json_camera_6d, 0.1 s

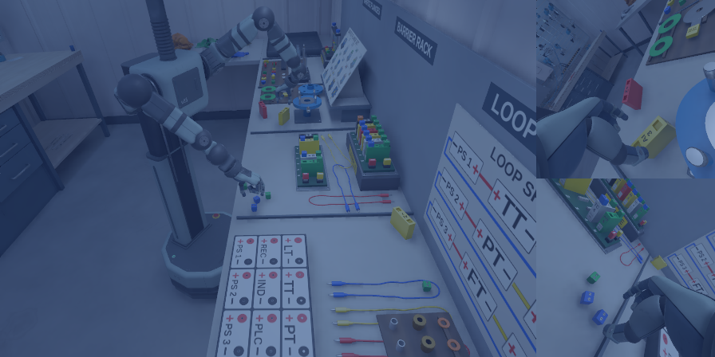R -53 53 1145, 7 80 59, 100 -4 -6, 33, tips 13 8 104, 13 71 105, 5 36 62, -8 33 56. L 78 -392 1676, 8 80 60, 87 24 -43, 34, tips 13 -7 104, 13 -71 105, 5 -36 62, -8 -34 55. Base. Camera 796, -7 -80 -59
{"right": {"position": [-0.053, 0.053, 1.145], "rotation": [0.021, -0.594, 0.804, 0.997, -0.045, -0.059], "gripper": 0.033, "thumb": [0.013, 0.008, 0.104], "index": [0.013, 0.071, 0.105], "middle": [0.005, 0.036, 0.062], "ring": [-0.008, 0.033, 0.056]}, "left": {"position": [0.078, -0.392, 1.676], "rotation": [0.480, -0.557, 0.678, 0.874, 0.235, -0.426], "gripper": 0.034, "thumb": [0.013, -0.007, 0.104], "index": [0.013, -0.071, 0.105], "middle": [0.005, -0.036, 0.062], "ring": [-0.008, -0.034, 0.055]}, "base": [0.000, 0.000, 0.000]}

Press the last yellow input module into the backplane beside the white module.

{"right": {"position": [-0.053, 0.053, 1.145], "rotation": [0.021, -0.594, 0.804, 0.997, -0.044, -0.058], "gripper": 0.032, "thumb": [0.013, 0.008, 0.104], "index": [0.013, 0.071, 0.105], "middle": [0.005, 0.037, 0.062], "ring": [-0.008, 0.033, 0.055]}, "left": {"position": [0.078, -0.380, 1.683], "rotation": [0.480, -0.556, 0.678, 0.874, 0.236, -0.425], "gripper": 0.027, "thumb": [0.013, -0.013, 0.104], "index": [0.013, -0.066, 0.105], "middle": [0.005, -0.036, 0.062], "ring": [-0.008, -0.034, 0.055]}, "base": [0.000, 0.000, 0.000]}
